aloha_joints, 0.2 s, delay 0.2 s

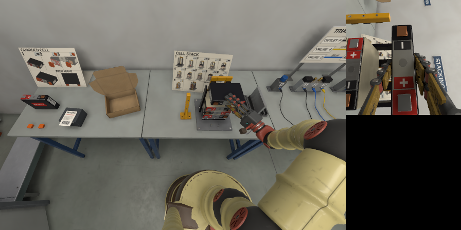R joints 35 -13 72 96 -82 -87 114, 531 -16 288, 69 73 1, -1 -1 100, 44. Torso joints 268. Base. Camera 45 201 893, 49 9 -86, 17 -98 0
[0.617, -0.220, 1.253, 1.680, -1.436, -1.525, 1.991, 0.34, 0.268, 0.000, 0.000, 0.000]

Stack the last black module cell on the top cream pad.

[0.616, -0.077, 1.324, 1.585, -1.424, -1.563, 1.862, 0.26, 0.269, 0.000, 0.000, 0.000]
